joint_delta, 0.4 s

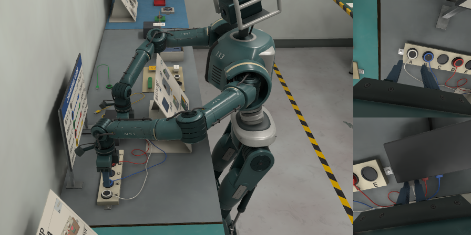R joints 90 0 -114 66 100 -67 64, 504 33 898, 1 1 -100, 0 -100 -1, 14. L joints 93 52 -106 74 95 -77 19, 538 372 953, 1 0 -100, -4 -100 0, 48. Torso joints 447. Base. Camera 349 1491 1951, -4 -83 -56, -100 4 0

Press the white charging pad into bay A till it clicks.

R497496502483499499490486 L498497500495501501498500 B500500500
